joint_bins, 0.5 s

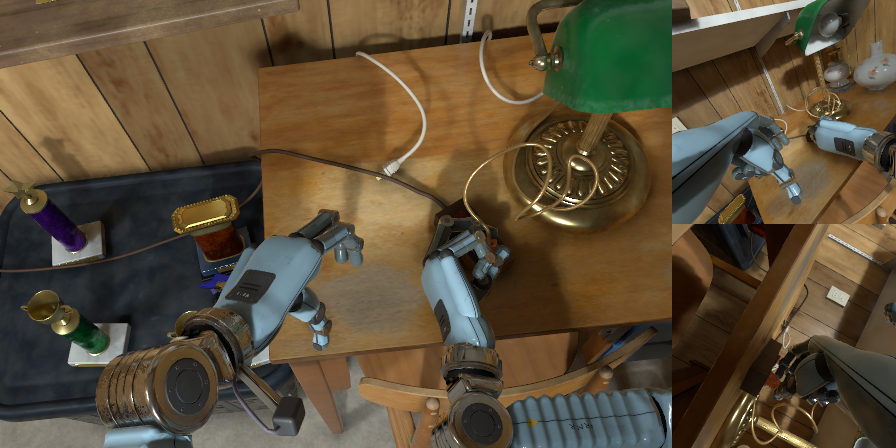R joints 20 14 -36 103 -67 -103 -3, 476 -255 59, -25 -94 -21, 97 -26 -1, 13, tips 17 76 127, 26 109 128, 7 100 127, -10 63 65, -21 60 57. L joints 74 44 -58 83 109 -51 -21, 560 -61 154, -27 -14 -95, -37 93 -3, 80, tips 16 -41 127, 25 -137 128, 6 -138 128, -9 -63 71, -20 -61 63. Torso joints 313. Camera 366 89 794, 34 -30 -89, -76 -64 -8

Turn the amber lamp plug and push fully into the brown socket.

138 116 124 120 122 121 121 94 127 124 128 128 132 127 127 132 127 128 128 131 128 128 129 128 128 128 128 128 128 128 189 128 128 128 128 128 128 128 128 128 128 128 128 128 128 128 128
